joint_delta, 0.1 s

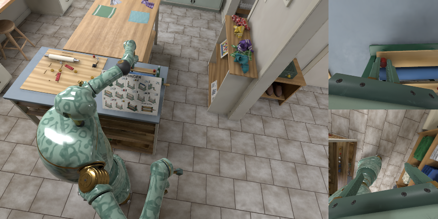R joints 125 76 -92 128 160 -134 104, 341 -332 273, 0 0 -100, 0 -100 0, 110. L joints 105 16 108 59 -80 -92 1, 469 616 111, 0 0 -100, 72 -70 0, 16. Torso joints 329. Base. Camera 219 -489 1219, 27 47 -84, 93 -37 9

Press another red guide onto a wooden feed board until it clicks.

L500500500500500500500515 B500500500
